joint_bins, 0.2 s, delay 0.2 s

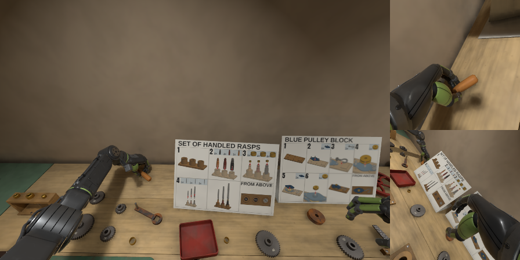R joints -20 38 67 127 94 -98 -29, 271 -420 255, 22 12 -97, 84 48 25, 48, tips 15 16 124, 24 78 125, 6 79 125, -10 41 65, -21 39 60. L joints 51 23 -30 40 64 -59 -48, 643 266 21, -1 0 -100, -77 64 0, 16, tips 15 -31 124, 24 -63 125, 6 -61 125, -10 -40 62, -21 -39 56. Torso joints 470. Base. Camera 111 -2 657, 82 -1 -57, -2 -100 0

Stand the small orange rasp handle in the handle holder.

128 128 128 128 128 128 128 127 128 128 128 128 128 128 128 128 128 128 128 128 128 128 128 128 131 128 138 126 123 135 4 128 128 128 128 128 128 128 128 128 128 127 127 128 127 127 128 128 128 128
